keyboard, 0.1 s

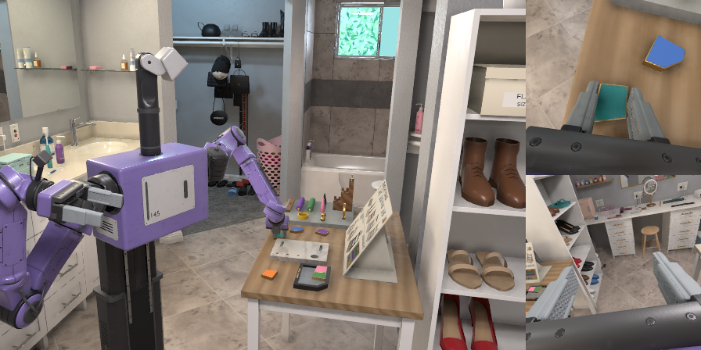R -314 327 856, 98 18 -7, -8 2 -100, 94. L 84 783 1798, 13 75 65, 98 0 -19, 38. Base. Camera 809, 0 28 96, 100 -1 0

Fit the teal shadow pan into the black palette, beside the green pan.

L> r7 x7
